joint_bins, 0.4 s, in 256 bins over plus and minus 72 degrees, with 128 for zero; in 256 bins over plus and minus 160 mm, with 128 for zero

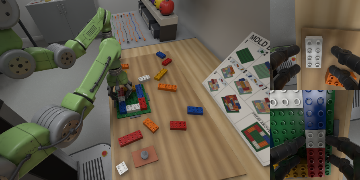R joints -47 -9 62 54 128 137 5, 379 117 843, 0 -1 -100, -98 18 0, 31, tips 18 -22 145, 18 25 146, -18 31 146, -18 -34 146. L joints 36 -15 70 54 126 140 -99, 415 443 859, -1 0 -100, 99 -15 0, 49, tips 19 33 147, 18 -33 147, -18 -33 147, -18 33 147. Torso joints 692. Base. Camera 329 -362 1356, 17 67 -72, 94 -34 -9

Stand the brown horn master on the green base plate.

133 118 138 133 120 138 129 80 128 123 129 128 132 128 128 128 128 128 132 128 128 128 128 128 128 128 128 100 128 128 128 128 128 128 128 128 128 128 128 128 128 128 128 128
